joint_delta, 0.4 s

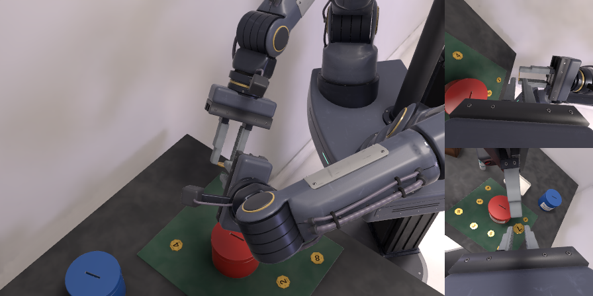R joints -65 41 -24 83 15 33 128, 457 225 174, 38 52 -76, 92 -15 35, 23. L joints 49 22 33 82 25 86 139, 457 269 190, 7 -83 -55, -38 -53 76, 13. Torso joints 444. Camera 551 756 819, -11 -65 -75, -99 17 0

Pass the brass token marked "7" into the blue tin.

R501500500500500501500496 L495499500512501487499500
